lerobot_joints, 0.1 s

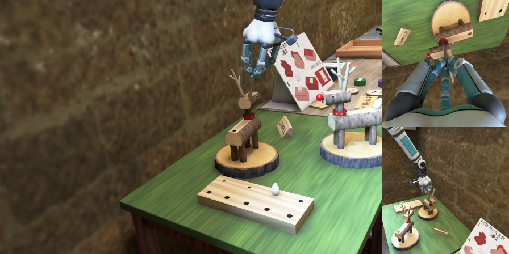R joints -11 21 124 -3 21 -11, 543 88 289, 25 3 -97, 88 41 24, 5, tips 0 -10 148, 10 -3 149, 6 9 147, -6 10 148, -10 -3 148. Torso joints 859. Base. Camera 32 999 544, 61 -70 -36, -78 -61 -13
{"j1.pos": -10.7, "j2.pos": 20.8, "j3.pos": 124.0, "j4.pos": -2.6, "j5.pos": 20.6, "j6.pos": -11.1, "grip.pos": 3, "thumb_x.pos": 0.0, "thumb_y.pos": -9.6, "thumb_z.pos": 147.8, "index_x.pos": 10.3, "index_y.pos": -2.8, "index_z.pos": 148.9, "middle_x.pos": 6.4, "middle_y.pos": 8.9, "middle_z.pos": 147.1, "ring_x.pos": -6.3, "ring_y.pos": 9.6, "ring_z.pos": 147.5, "little_x.pos": -10.2, "little_y.pos": -2.6, "little_z.pos": 147.6, "t1.pos": 858.5, "forward.pos": 0.0, "left.pos": 0.0, "turn_left.pos": 0.0}

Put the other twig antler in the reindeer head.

{"j1.pos": -10.7, "j2.pos": 20.9, "j3.pos": 124.0, "j4.pos": -2.7, "j5.pos": 20.6, "j6.pos": -11.1, "grip.pos": 4, "thumb_x.pos": 0.0, "thumb_y.pos": -11.1, "thumb_z.pos": 146.8, "index_x.pos": 12.2, "index_y.pos": -2.8, "index_z.pos": 147.9, "middle_x.pos": 7.9, "middle_y.pos": 9.9, "middle_z.pos": 146.6, "ring_x.pos": -6.8, "ring_y.pos": 10.6, "ring_z.pos": 146.5, "little_x.pos": -11.1, "little_y.pos": -2.6, "little_z.pos": 146.5, "t1.pos": 858.4, "forward.pos": -0.1, "left.pos": 0.0, "turn_left.pos": 0.0}
